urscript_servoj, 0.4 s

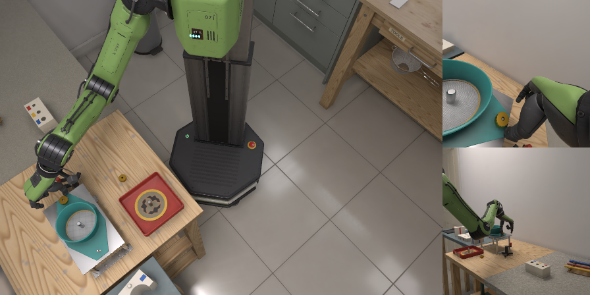R joints 24 27 93 -90 43, 567 -397 141, 0 0 -100, 67 -74 0, 40, tips 16 9 125, 15 84 125, 6 44 74, -10 40 66. Torso joints 817. Base. Camera 807 160 1166, -43 -7 -90, -16 99 -1
servoj([0.4159, 0.4638, 1.6164, -1.5674, 0.7485])
rq_move(149)
set_thumb([0.016, 0.009, 0.125])
set_index([0.015, 0.084, 0.125])
set_middle([0.006, 0.044, 0.074])
set_ring([-0.010, 0.040, 0.066])
set_torso([0.817])
set_base([0.000, 0.000, 0.0000])

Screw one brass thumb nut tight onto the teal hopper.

servoj([0.4479, 0.4352, 1.5779, -1.5397, 0.6923])
rq_move(148)
set_thumb([0.015, 0.009, 0.125])
set_middle([0.006, 0.044, 0.073])
set_base([0.000, 0.000, -0.0006])
